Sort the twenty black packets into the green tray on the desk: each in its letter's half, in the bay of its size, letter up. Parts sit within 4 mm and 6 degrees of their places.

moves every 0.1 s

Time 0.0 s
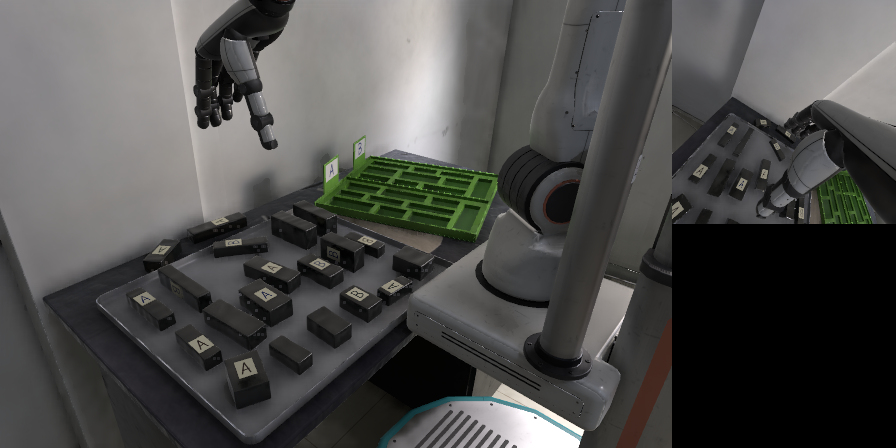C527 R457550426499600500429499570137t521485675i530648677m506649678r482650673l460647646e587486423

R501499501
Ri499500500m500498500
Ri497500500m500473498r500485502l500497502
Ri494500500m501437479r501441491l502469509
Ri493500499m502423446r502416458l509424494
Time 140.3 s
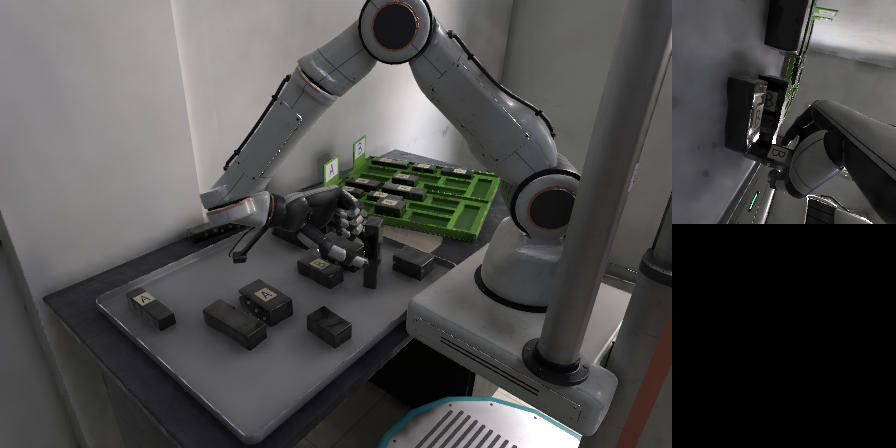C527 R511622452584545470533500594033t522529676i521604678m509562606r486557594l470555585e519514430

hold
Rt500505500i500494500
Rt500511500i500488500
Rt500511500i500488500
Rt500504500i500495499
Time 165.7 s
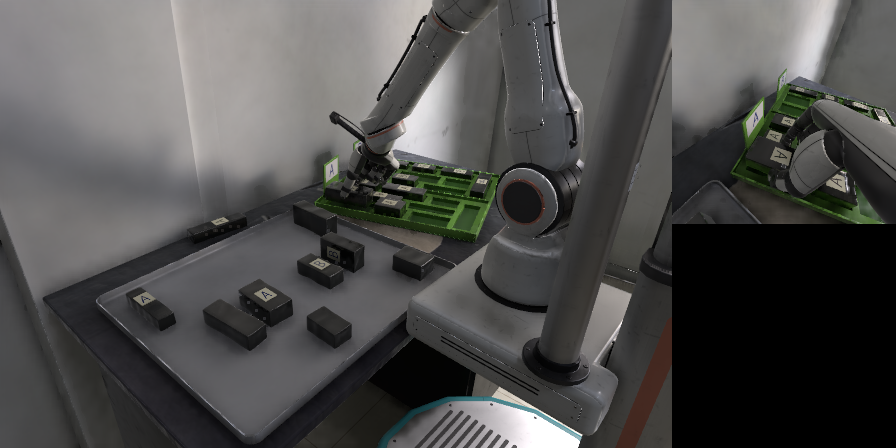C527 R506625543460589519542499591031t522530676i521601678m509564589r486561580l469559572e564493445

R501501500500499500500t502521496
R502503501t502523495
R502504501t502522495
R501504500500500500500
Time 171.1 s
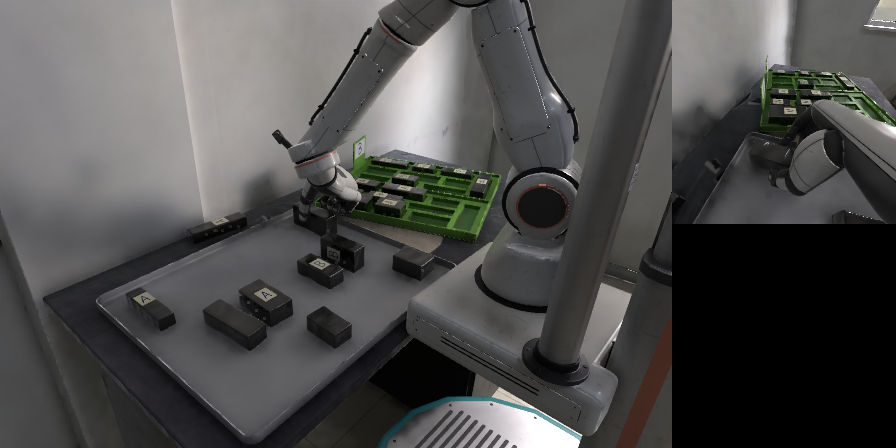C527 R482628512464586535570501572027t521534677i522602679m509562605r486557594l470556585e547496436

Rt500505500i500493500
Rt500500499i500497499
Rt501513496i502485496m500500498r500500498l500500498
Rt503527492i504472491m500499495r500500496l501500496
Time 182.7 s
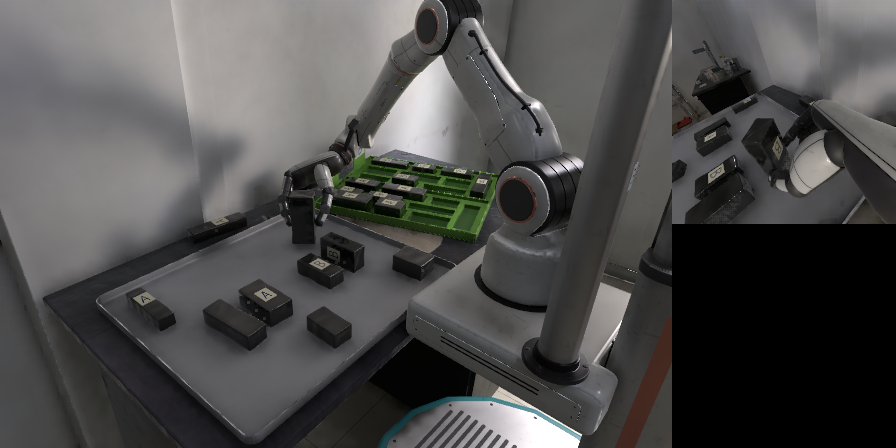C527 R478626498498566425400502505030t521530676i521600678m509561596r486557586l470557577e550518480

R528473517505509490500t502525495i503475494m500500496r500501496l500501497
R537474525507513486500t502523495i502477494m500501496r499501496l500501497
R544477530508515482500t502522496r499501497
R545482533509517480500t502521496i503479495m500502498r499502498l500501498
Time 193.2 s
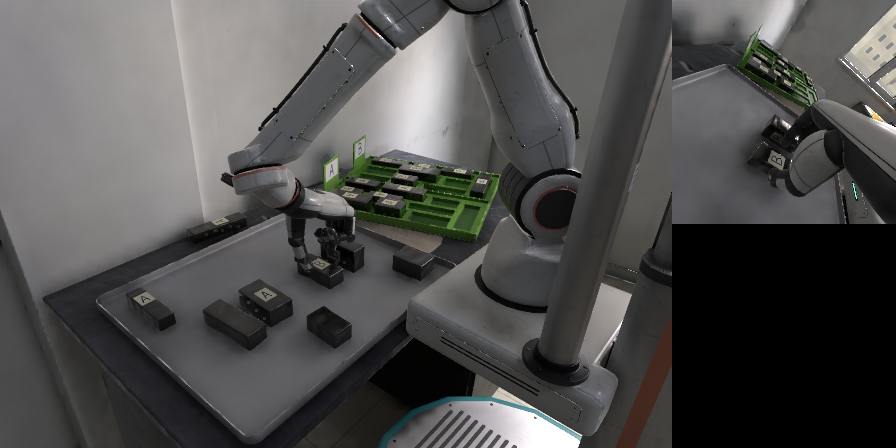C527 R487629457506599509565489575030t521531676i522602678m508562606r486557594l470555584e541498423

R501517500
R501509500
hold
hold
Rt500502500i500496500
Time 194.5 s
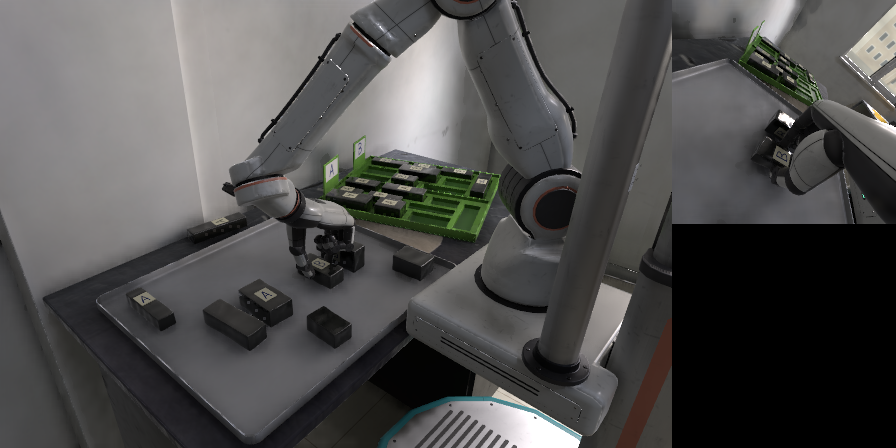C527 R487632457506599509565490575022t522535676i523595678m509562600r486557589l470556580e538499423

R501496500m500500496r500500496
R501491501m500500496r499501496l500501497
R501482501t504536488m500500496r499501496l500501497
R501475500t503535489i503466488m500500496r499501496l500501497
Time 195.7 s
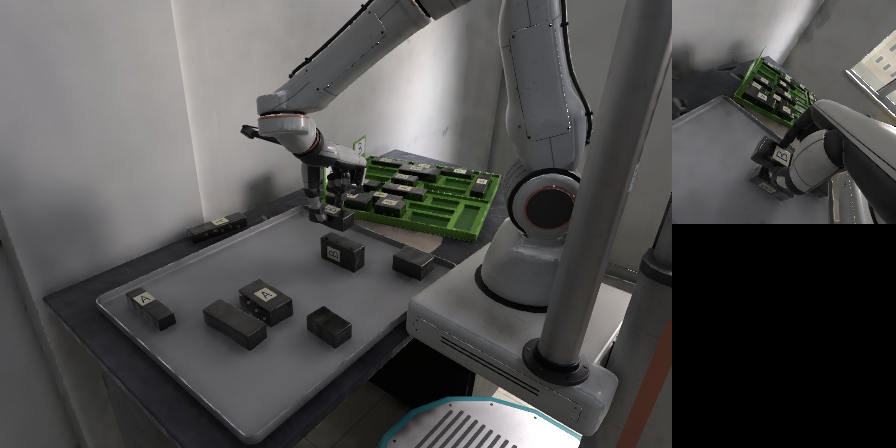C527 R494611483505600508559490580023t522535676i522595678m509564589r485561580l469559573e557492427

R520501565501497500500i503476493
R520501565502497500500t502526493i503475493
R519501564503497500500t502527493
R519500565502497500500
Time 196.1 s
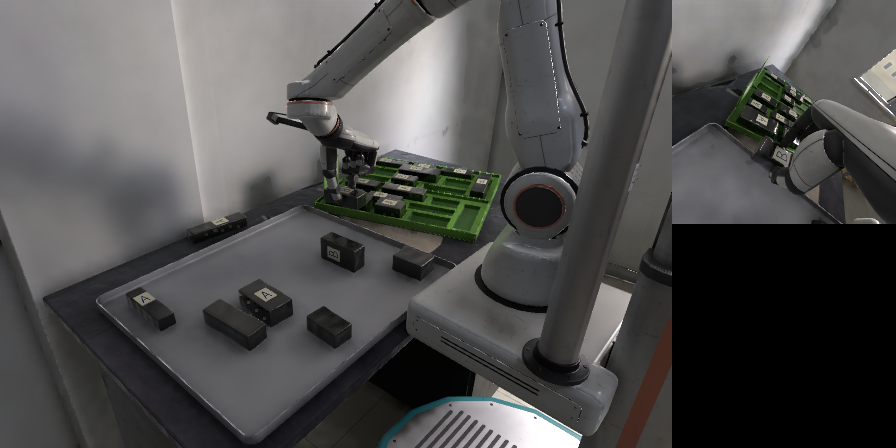C527 R502612511505600508555491583023t522535677i522595678m509564589r485561580l469559573e559492434

R518500564502497500500
R518500566503497500500t502525493i503476493
R519501564503498500500t502524494
R519501564502497500500
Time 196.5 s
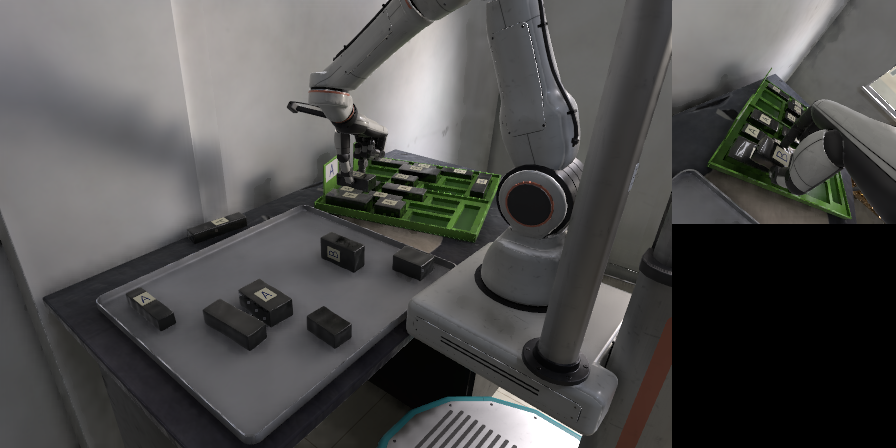C527 R510612540505600508551490585023t522535676i521595678m509564589r485561580l469559573e557494443

R519501565502497500500t502523494i504477494
R518500565503497500500
R518500566503497501500
R518501564502497501500
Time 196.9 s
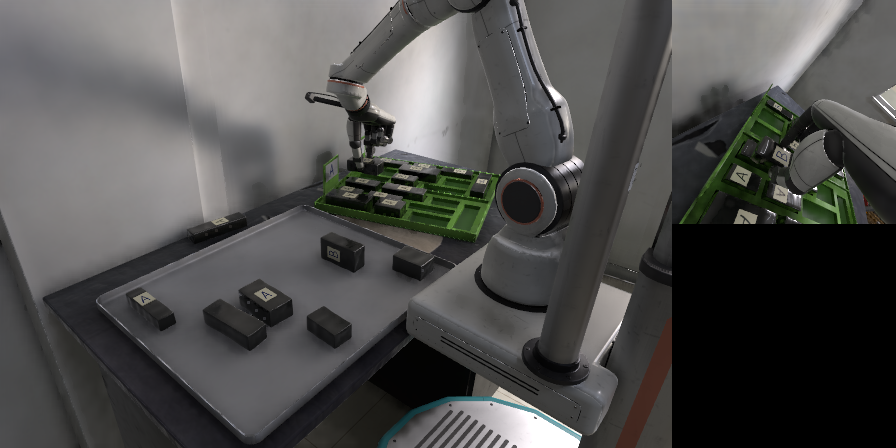C527 R518613568504600509547490588023t522535676i522595678m509564589r485561580l469559573e556499456

R518503560502497500500
R516506554503497500500
R512512542503497500500
R508519530
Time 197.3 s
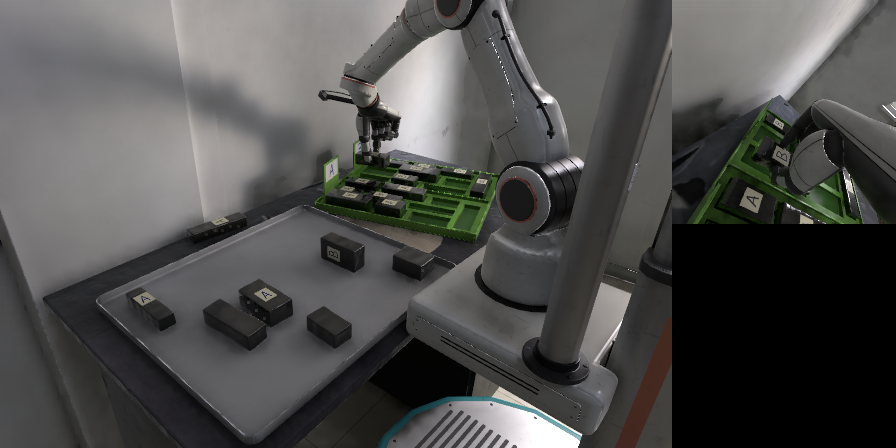C527 R524617589505599509543490590023t522535676i522596678m509564589r485561580l469559573e555507470

R504524516503498501500
R502525505502498501500
R500518499
R499510499
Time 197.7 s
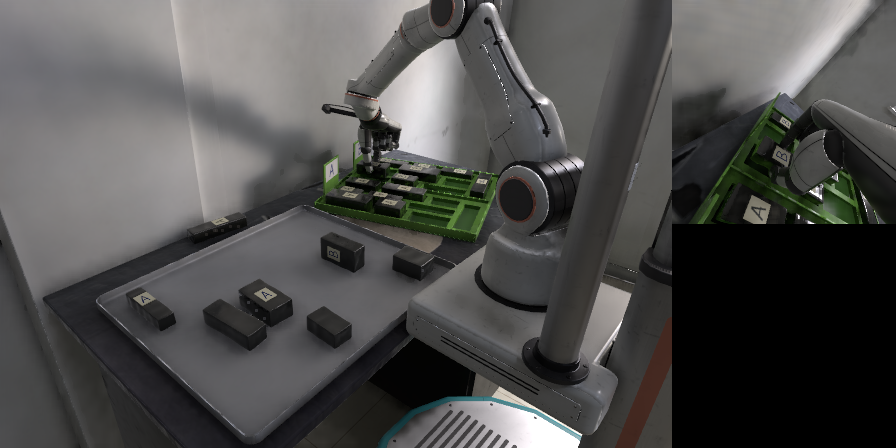C527 R524626592504599510542489590023t522535676i522596678m509564589r485561580l469559573e554511475

R499505499
R500501499501500500500
hold
hold
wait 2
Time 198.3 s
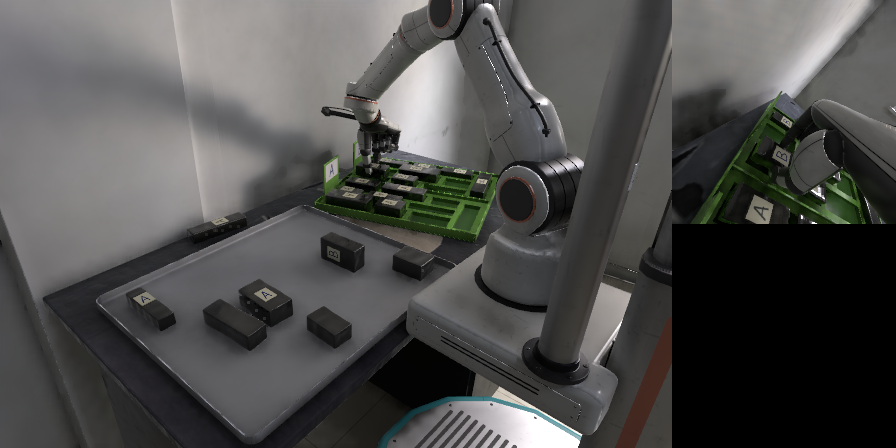C527 R524627592504599511542488590023t522535676i522596678m509564589r485561580l469559573e553512475

hold
hold
R500499498
hold
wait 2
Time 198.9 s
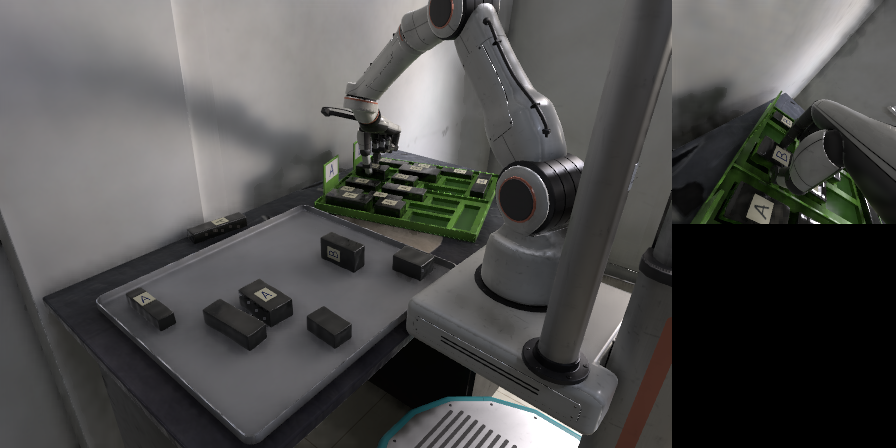C527 R524627591504599511542488590023t522535676i522596678m509564589r485561580l469559573e553512475

R501499500499500500500
R501500500498500501500
R501502500498500502500
R501504499
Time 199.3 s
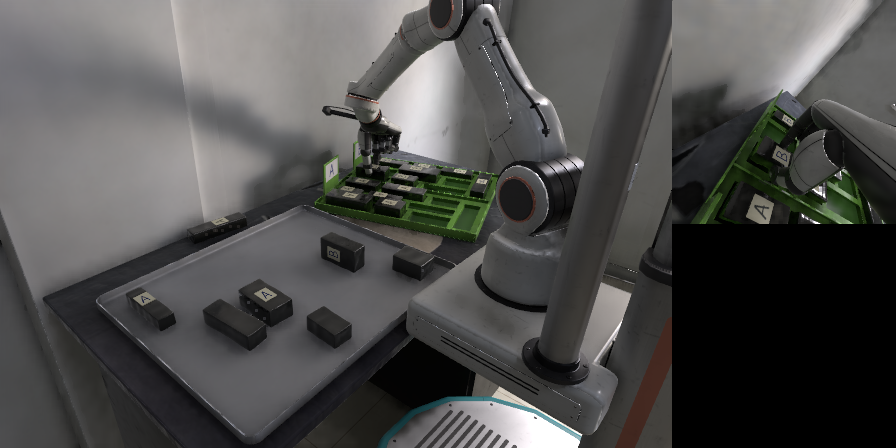C527 R524628592502600509542491590023t522535676i522596678m509564589r485561580l469559573e554512476

R500505499
R500505499
R500504499
R501504499
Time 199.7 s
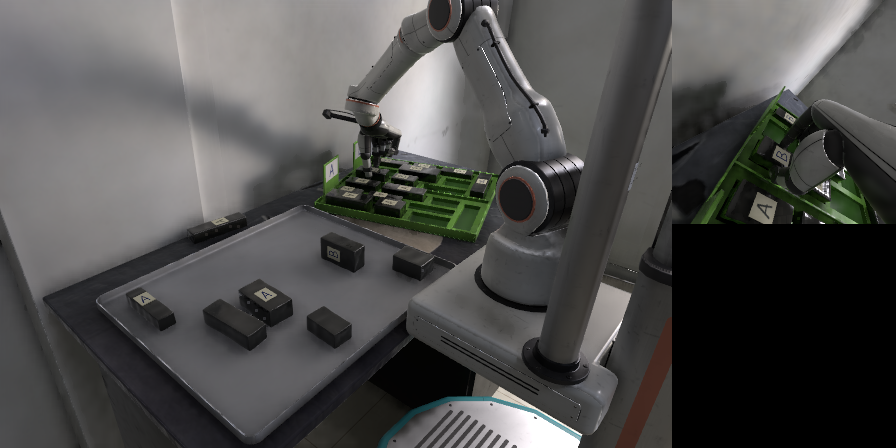C527 R524630591502600509542491590023t522535676i522596678m509564589r485561580l469559573e553513477

hold
hold
R500499499
hold
Rt501519495i502481495
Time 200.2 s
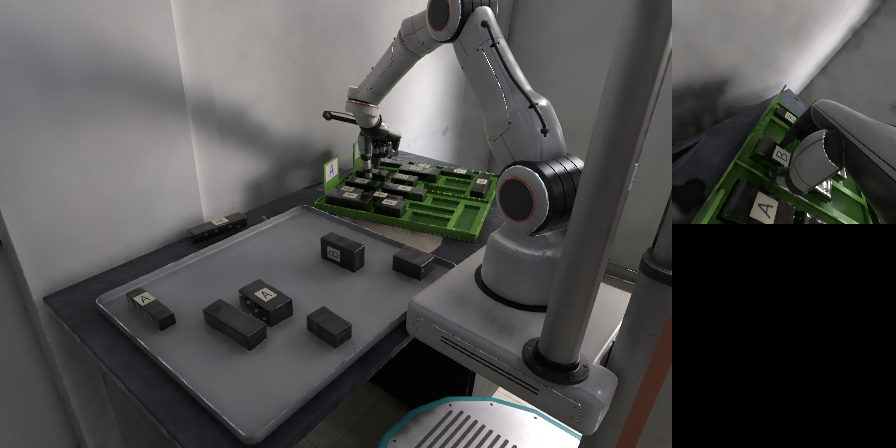C527 R524631591502600509542491590023t522535676i522596678m509564589r485561580l469559573e553513477

Rt500507499i500493499
Rt500499500i500501500
Rt500499500
Rt500498500i501501500
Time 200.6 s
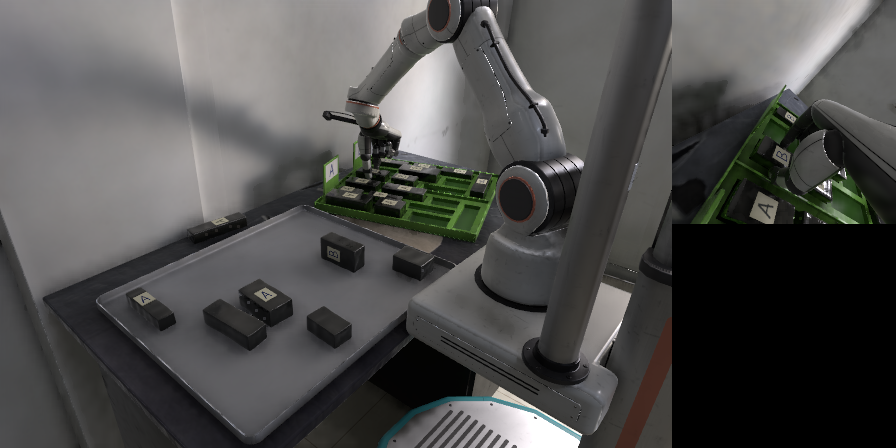C527 R524631591502600509542491590026t522534677i522598679m509564589r485561580l469559573e553513477

Rt500497500i500501500
Rt500495500i500504500m500499502r500499501l500499501
Rt500495500i500505499m500499508r500497504l501497504
Rt500494500i500503499m500499508r501496506l501496505
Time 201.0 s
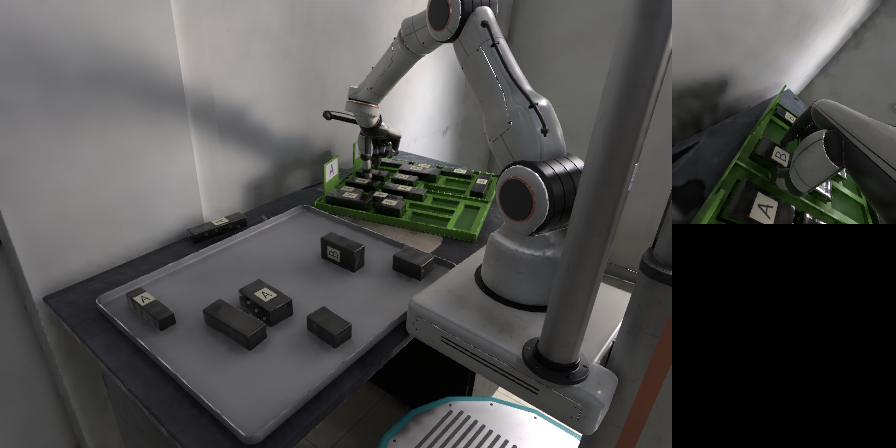C527 R524631592502600509542491590028t522533676i522602678m509563592r486560581l469558574e553513477

Rm499500509r500498508l501498507
R500499499t499494501m499499508
R500496499m500499507r500500504l501500503
R500491498t499494501r500500503l501500502
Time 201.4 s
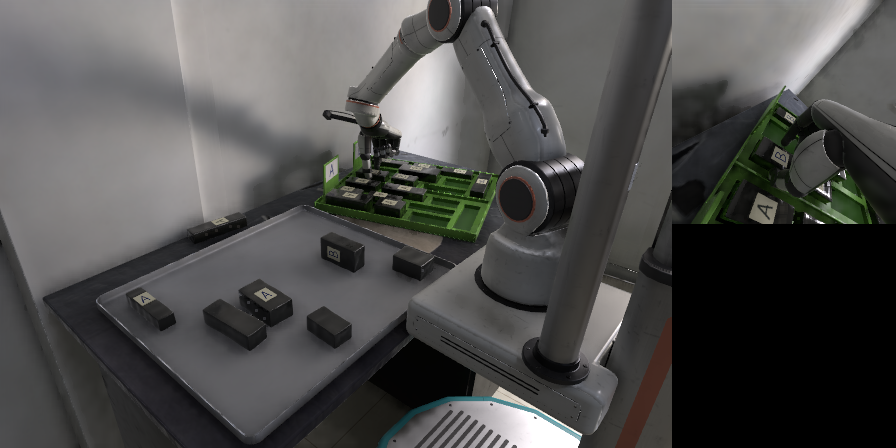C527 R524630592502600509542491590030t521531676i522603678m509562603r486557589l469556581e553513477

R500482496500500501500m500500502r500500503l501500503
R500476492501501503500r500500503
R498476479501502504500t500503500r500500503l500500502
R494481464501503505500
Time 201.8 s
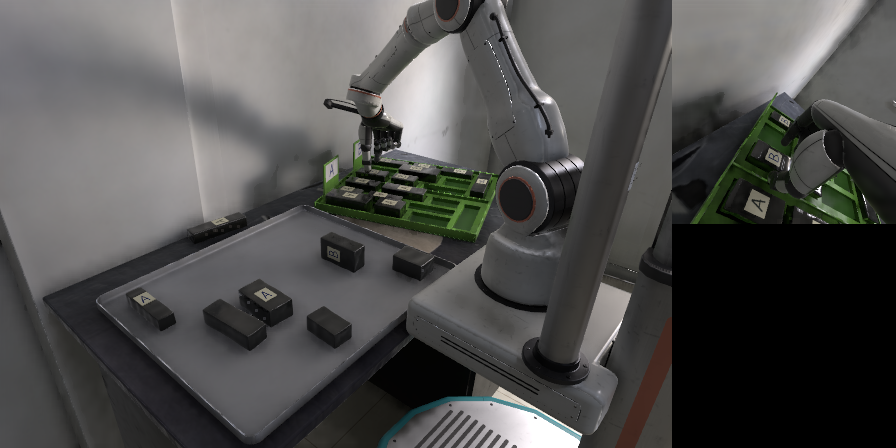C527 R524622587499599510544492590034t521527677i522603678m509562605r486557593l470555584e556507471

R490488449501504505500t500504500l500500501
R489494439501504505500
R488497434500503504500
R488497433500503505500
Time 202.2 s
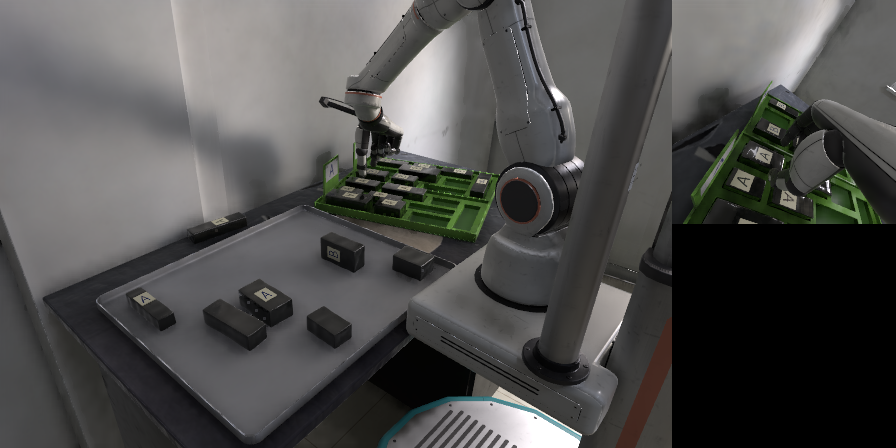C527 R518619563492599513549493587030t521531677i522603678m509562605r486557594l470555585e559497455

R488497432500503505500
R488498433500503505500
R488498433500503505500
R488498433499504505500
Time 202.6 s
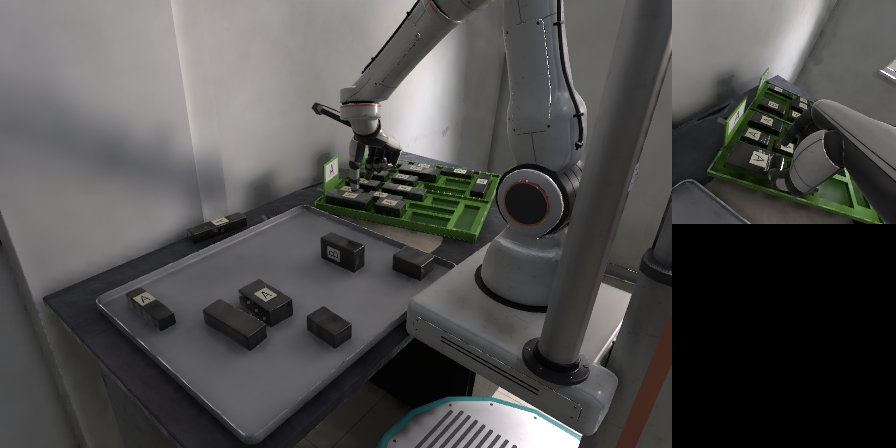C527 R512617534484597517554494584030t521531677i522603678m509562605r486557594l470555585e565491438

R488498435499503505500
R488499433499503505500
R488499432500503505500
R487499433500503505500
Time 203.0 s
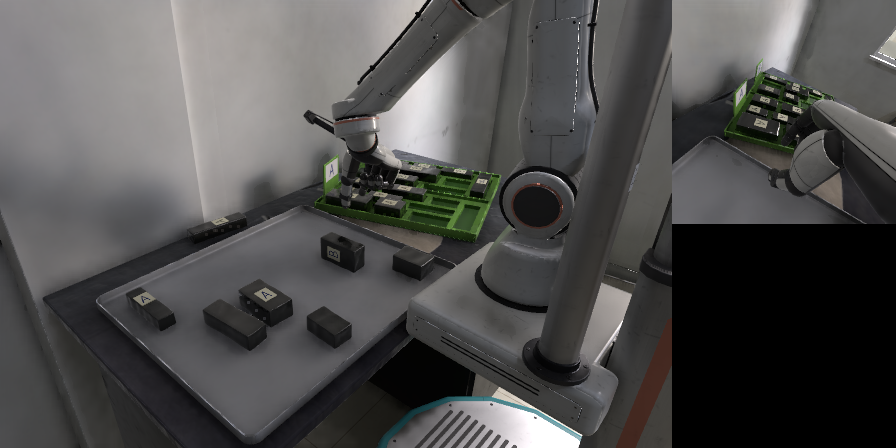C527 R506616506478595521558496581030t521531677i522603678m509562605r486557594l470555585e572489427

R487499433500503504500
R488500437499503504500
R489503444499502505500
R492507457499502504500
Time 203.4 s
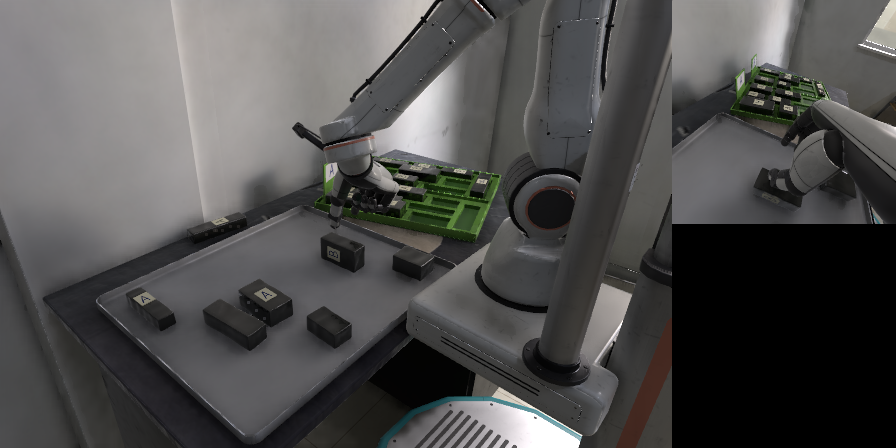C527 R501616479472593525563497578030t521531677i522603678m509562605r486557594l470555585e575488423

R495508474498501503500
R498508488
R500505496498500501500
hold
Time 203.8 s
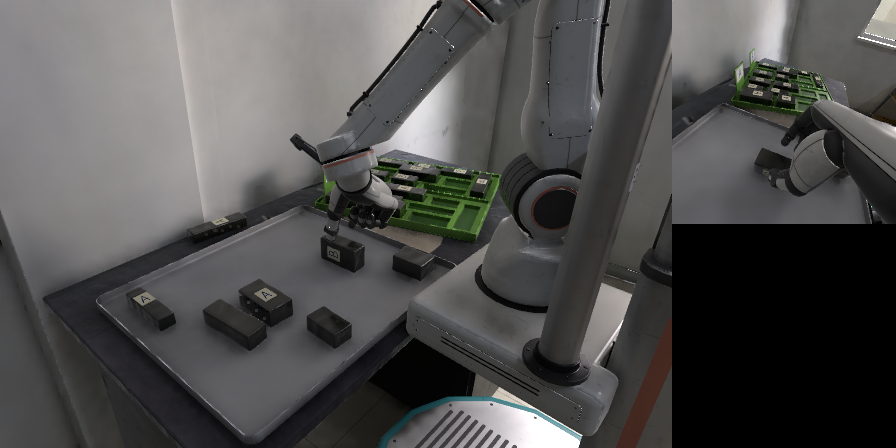C527 R499619472470592526564500577030t521531677i522603678m509562605r486557594l470555585e573489422

hold
hold
hold
hold
R501500501
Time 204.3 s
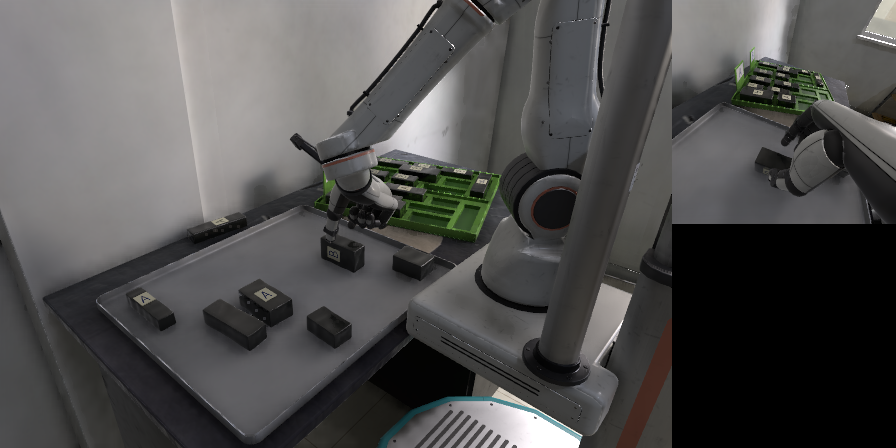C527 R499619471470592525564500577030t521531677i522603678m509562605r486557594l470555585e573489422

hold
R501500501
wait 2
R501502500t500498500i499501501
R502504500500499499500
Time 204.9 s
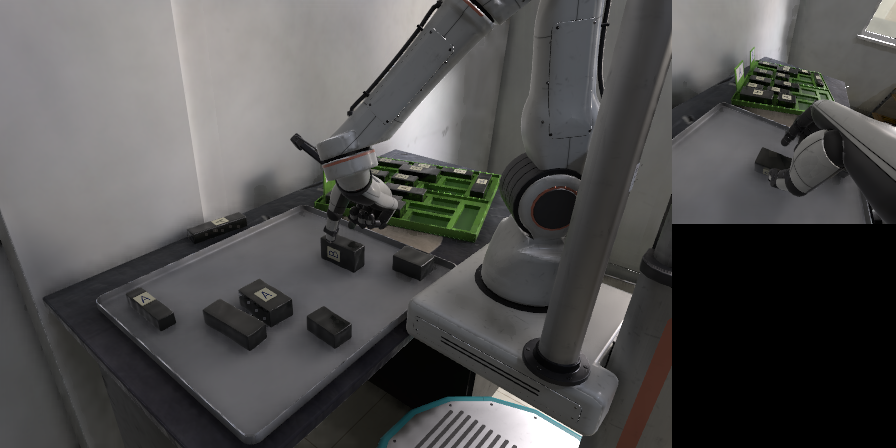C527 R499620472470592525564500577031t521531677i522603678m509562605r486557594l470555585e573489423

R502505500
R501507500
R500513500
R500517501
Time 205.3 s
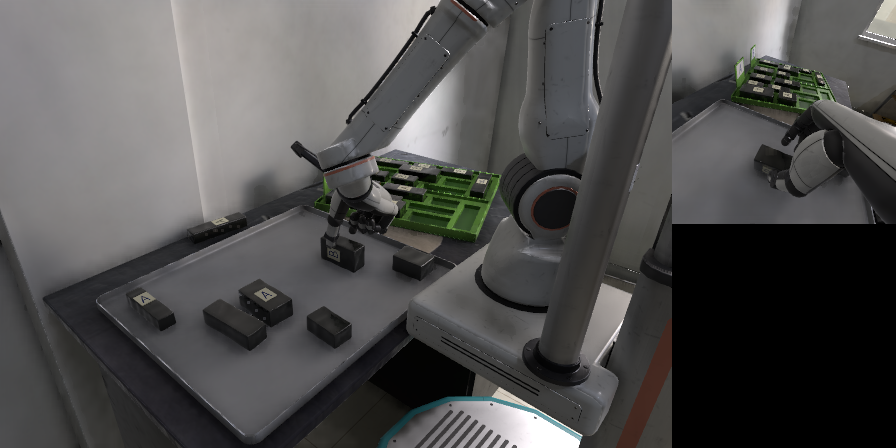C527 R500623471471592524563500577033t521529677i521605679m509562605r486557594l470555585e569489423

R501514501
R501509500
hold
hold
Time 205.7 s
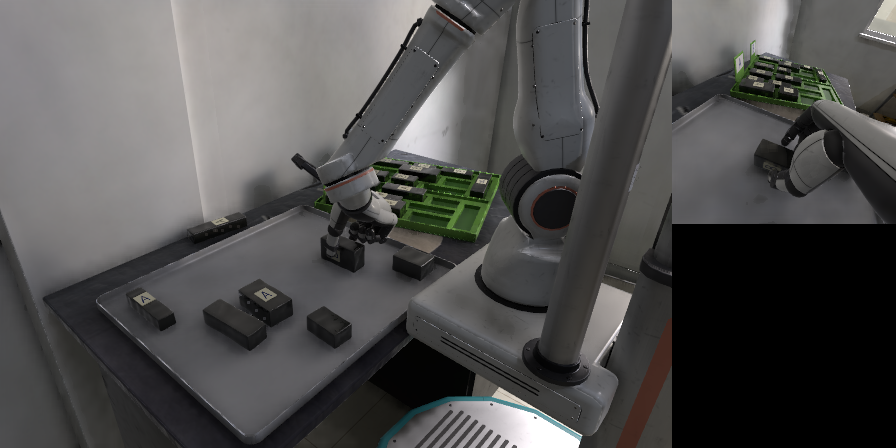C527 R500628472471592525563500577033t521529677i521605679m509562605r486557594l470555585e564490423

hold
Rt500507500i500492500
Rt500512500i500487500
Rt501506499i501493499r500500499l501500499
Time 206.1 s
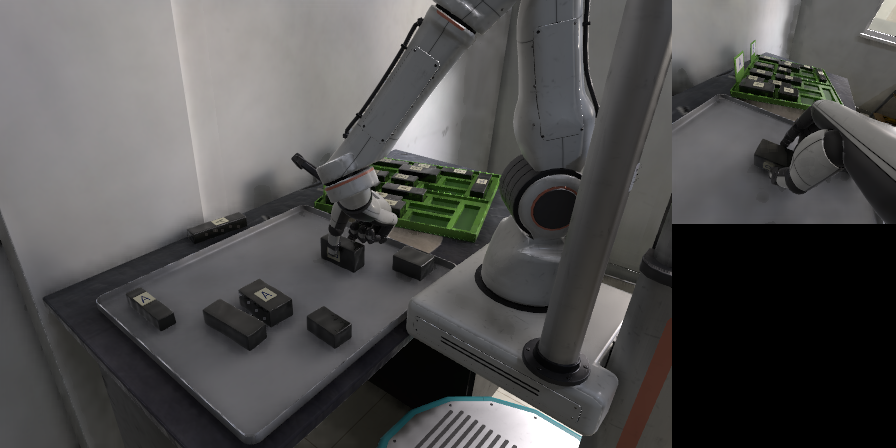C527 R500628472471592524563500577021t521537677i521596679m509562605r486557594l470555585e565490423

Rt501518496i502482495m500500497r500500496l501500497
Rt503529491i504471490m500500495l501500496
Rt503538487i505464486r500500496
R501498501499500500500t504537487m500500495r500500496l501501496
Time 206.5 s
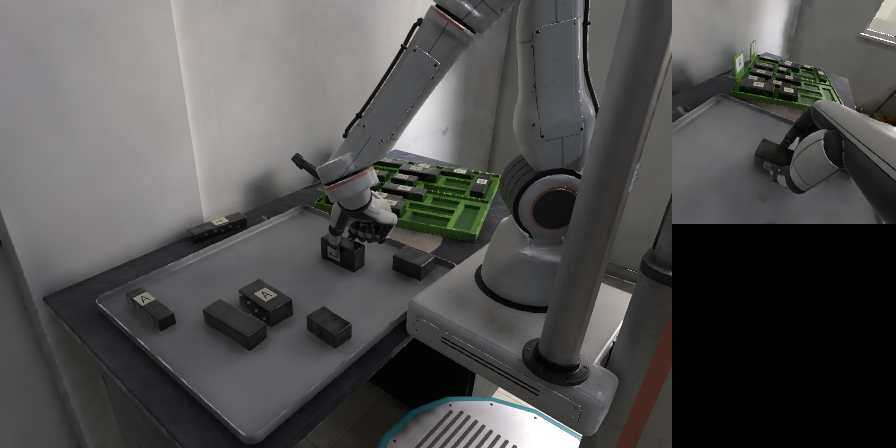C527 R500628472471592524563500577017t521539676i521593677m509562600r486557590l470556581e565490423

R501495501498500499500m500500496r500500496
R501490500497500496500i506464487m500500496r500501496l501501497
R501486499494500492500m500500496r500501496l500501497
R503484498490500487500m500500496r500501496l500501497
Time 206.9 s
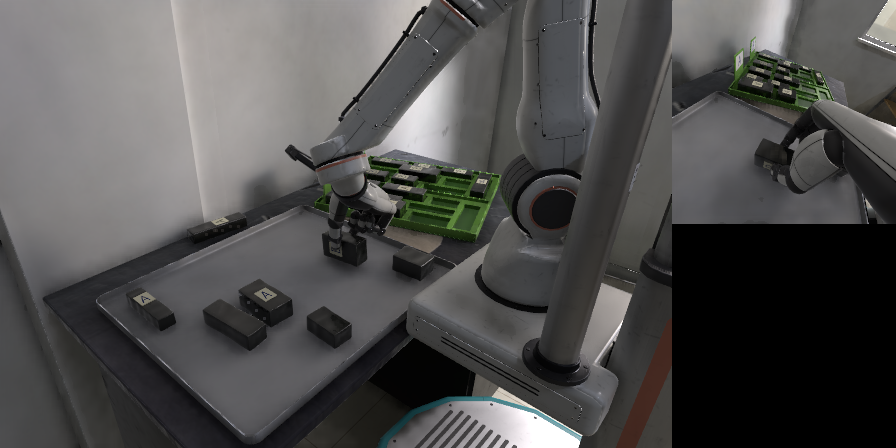C527 R500624471479596518563500577017t521540676i521594678m509562595r486558585l470557576e568489423

R505483497486500483500m500500496r499501496l500501497
R506483494482500480500m500500496r499501497l500501497
R508486492481500478500
R509491491481500478500t504535488m500502498r500502498l500501498
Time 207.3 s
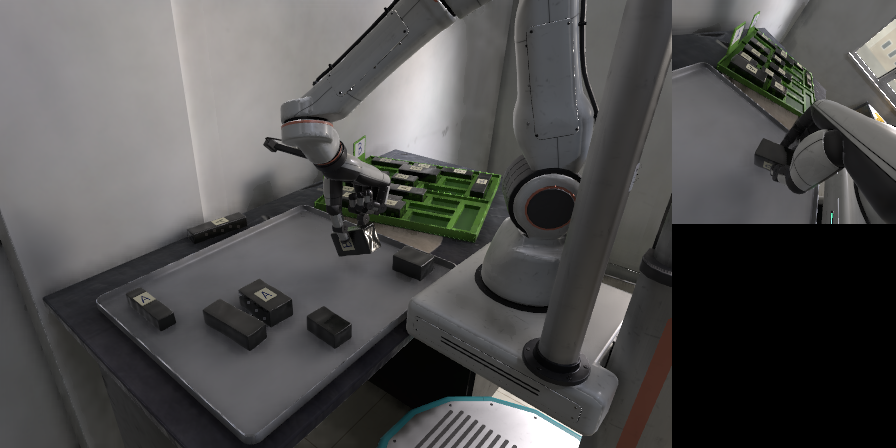C527 R505617467509599492563500577017t521540676i521594678m509562590r486559581l469559573e564490425

R509495490481500478500
R509499490481500477500
R510503491481500477500t503534489i506466488m500501499r499502499
R511508491481500477500
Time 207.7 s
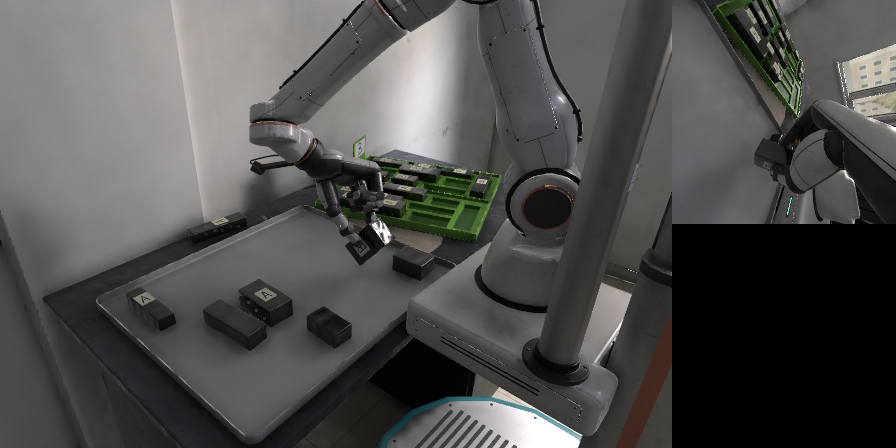C527 R511617461540585466564501577018t521540676i521594678m509564589r486561580l469559572e548495431

R512512490481500477500t503533489i506467488
R511516490481500478500
R511518491482500479500
R510518492483500481500t503534489i505465488
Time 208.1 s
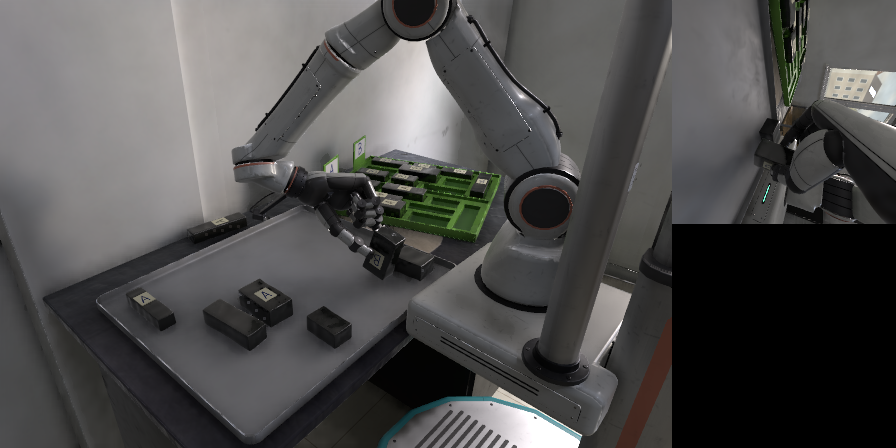C527 R516622456564555446564501577018t521540676i522594678m509564589r485561580l469559572e529508439

R508516493487500485500
R506513496491500489500t503535488i505464487
R504510498494500494500t503534488i505466487
R502506500497500498500t503533489i505467488
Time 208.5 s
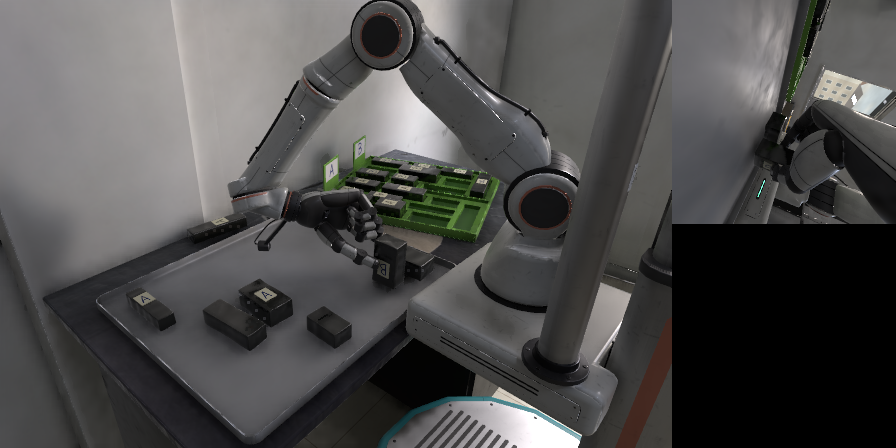C527 R518626454571539441564501577019t521539676i521594678m509564589r485561580l469559572e518518444

Rt503531490i505469489
R501499500
hold
R501499500500500500500
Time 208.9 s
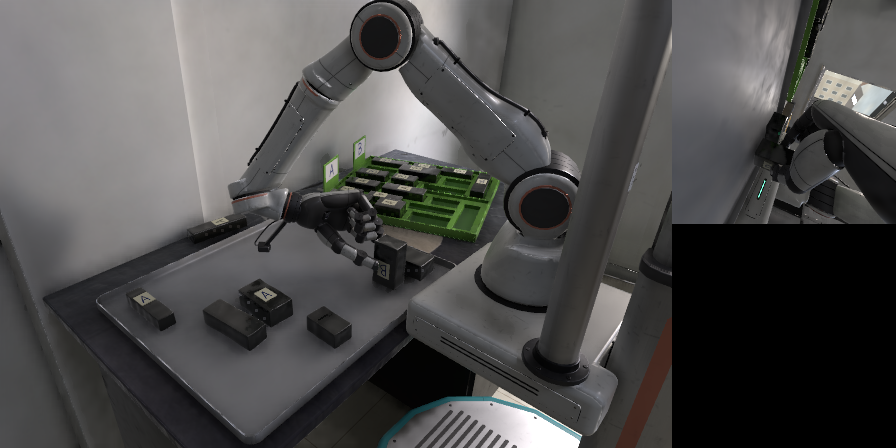C527 R518627454571538441564502577019t521539676i521594678m509564589r485561580l469559572e518519444

hold
hold
R501500500
R501503500500500499500
R501505500
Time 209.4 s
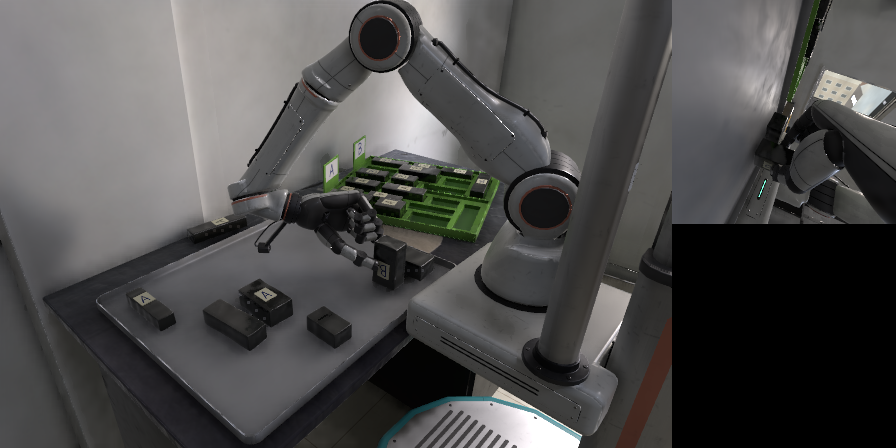C527 R518628454571538441564501577019t521539676i521594678m509564589r485561580l469559572e517520444

R501505500499500499500
hold
hold
hold
